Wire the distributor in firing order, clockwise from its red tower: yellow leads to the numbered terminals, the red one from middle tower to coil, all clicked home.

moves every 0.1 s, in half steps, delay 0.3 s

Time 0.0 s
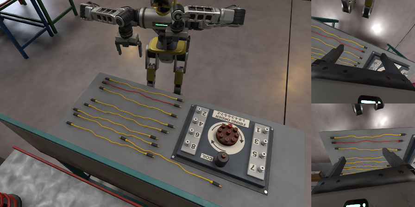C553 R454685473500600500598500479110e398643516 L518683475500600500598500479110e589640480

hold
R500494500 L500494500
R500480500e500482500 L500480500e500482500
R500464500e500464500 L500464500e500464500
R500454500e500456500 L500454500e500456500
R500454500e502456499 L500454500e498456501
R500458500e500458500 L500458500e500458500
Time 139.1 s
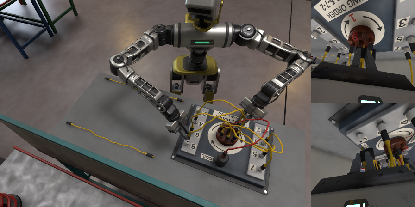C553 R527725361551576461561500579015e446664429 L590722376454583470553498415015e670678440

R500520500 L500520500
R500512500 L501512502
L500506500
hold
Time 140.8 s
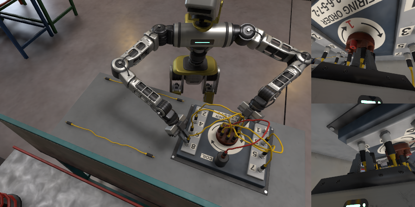C553 R527732361552575460561500579015e447669429 L590729377453583469553498415015e670681441

hold
R500498500500500500510 L500498500500500500510
R500500500500500500506 L500500500500500500506
hold
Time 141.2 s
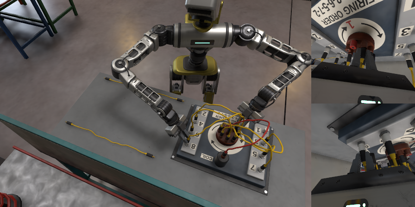C553 R527732361552576461561499579015e447669429 L590729377454583469553499416015e670681441

R498500501
R494490506 L505494503
R483476512e482478515 L511482507
R468454524500502500500 L520462514
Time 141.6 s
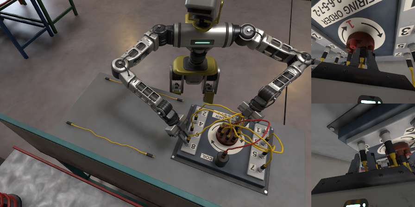C553 R527732361552576461561499579021e447669429 L590729377454583469553499416021e670681441

R454436533501504502500 L527446523
R445434529507514508500 L529430528499502498500
R441446520513526514500 L526424533501502497500
R448476496524542519500 L516426535503500495500e513468521
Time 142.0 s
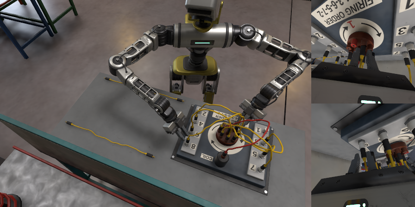C553 R520722366550576460563500578021e440663435 L594721380454583469554498416021e673677445

R454508477532556525500 L500430536504500494500e503472501
R459528465538566525500 L482434536506500492500
R461534465542574519500 L469440538508500491500
R462532475542578511500e566494446 L453442541508500491500
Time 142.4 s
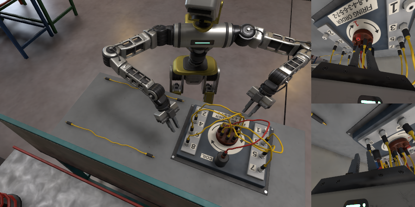C553 R508717366527589462583499555021e441655435 L597704387456585471553498415021e675670449

R463530485540580505500e557500457 L441446545507498489500
R462522494538580500500 L432454548507498489500
R461518503536582494500 L422464550508500491500
R463514504532582489500 L415476548506498494500
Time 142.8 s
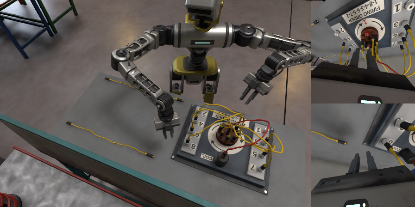C553 R501723361503598482600499507021e455654424 L589693395462589474553498415021e670667438

R465514503530582483500 L410488547504496494500
R466514499530582477500e501526497 L410502545
R466516494526580472503 L412514538502498499513
R468516488521580468500 L415522531499498504500
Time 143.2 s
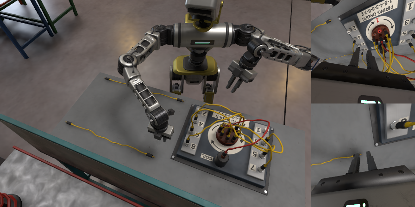C553 R492727361509599510580499440021e458659421 L569686408469593478555498416021e653661419

R467516484517580463503 L419528523498498507514
R469516483511578458500 L421534516496498508500
R472520480505578458503 L420540508495500510512
R474524479499576458500e437532557 L413550500494502513500e435524482
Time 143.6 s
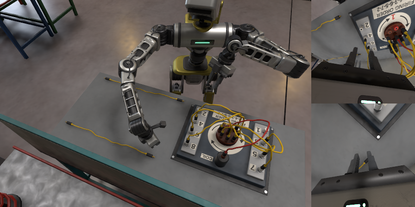C553 R485730359541590512529500404027e455667423 L550690415469592477556499417047e634660408

R478526480493570462503 L409560493492502515513
R484532484493552473500 L414562483491504516500
R492536490494530483503 L427558478491504516512
R498534494497514492500 L452544478492504513500
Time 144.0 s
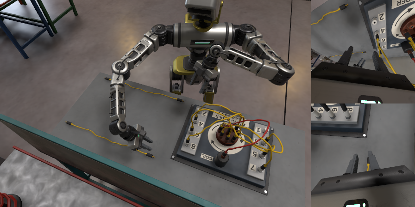C553 R479735355566573481472500404033e442675434 L531701415461588473556500417072e619665404

R499528498 L473528484494504508500
R502514499498500501500 L490512491
L499504496
R501502502
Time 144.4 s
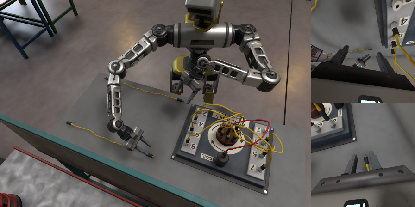C553 R478742353568567469458501409036e441681438 L520710411453583469554500416084e613673403

hold
hold
hold
R500512500500498500494
